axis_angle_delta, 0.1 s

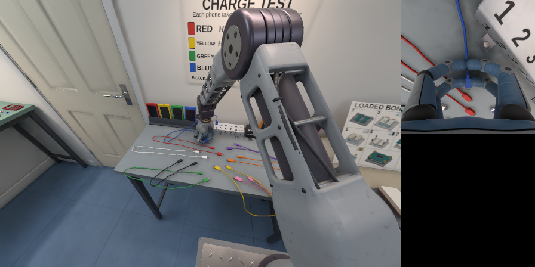R 837 264 853, 2 2 -100, 69 -73 0, 0, tips 19 -9 130, 18 5 130, -18 11 129, -18 -12 129. Base. Head 9 42. Camera 282 203 1415, 73 11 -67, 15 -99 0

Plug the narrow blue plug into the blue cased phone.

position: 0.9 0.8 3.4; rotation: 0.56 -0.73 -0.39 10.3; thumb: 0.0 1.4 -1.0; index: 0.0 -2.1 -1.6; middle: 0.0 -2.0 -1.3; ring: 0.0 2.0 -1.3
base: 0.0 0.0 0.0
head: -0.1 0.0
